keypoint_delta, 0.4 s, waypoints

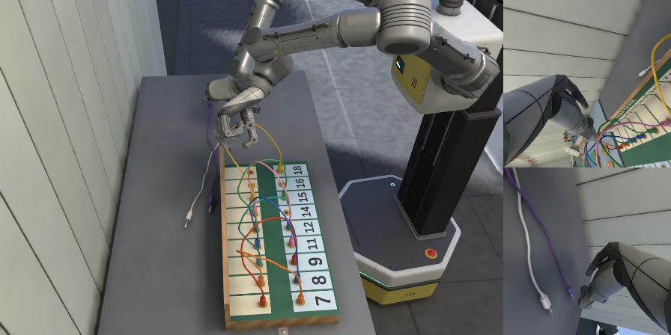R -117 967 1306, -15 71 69, -99 -5 -16, 11, tips 16 31 122, 18 70 124, 6 47 80, -11 43 71. L -32 776 845, 9 71 -70, 98 4 18, 11, tips 17 -32 122, 18 -70 124, 7 -47 80, -11 -43 71. Base. Camera 1056, 0 71 71, 100 0 0

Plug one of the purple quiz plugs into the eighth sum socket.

R502498501495500500504500501t500500500i500500500m500500499r500500500 L502498502505499500496499498t500500500i500501500m500500500r500500499 B546489431
